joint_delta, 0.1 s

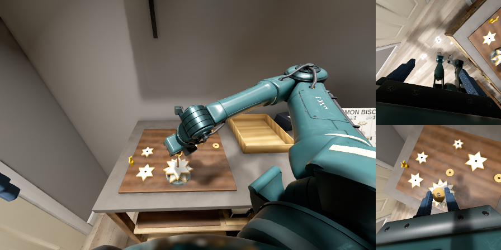R joints 110 57 -109 141 -116 76 85, 390 -182 169, 50 3 -87, 7 -100 0, 30. L joints -29 132 48 119 127 -82 54, 356 217 290, 0 0 -100, 0 -100 0, 110. Torso joints 429. Base. Head -32 36. Camera 103 -47 512, 68 -43 -59, -54 -84 0

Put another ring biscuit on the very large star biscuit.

R476497488501466494512499 E501500
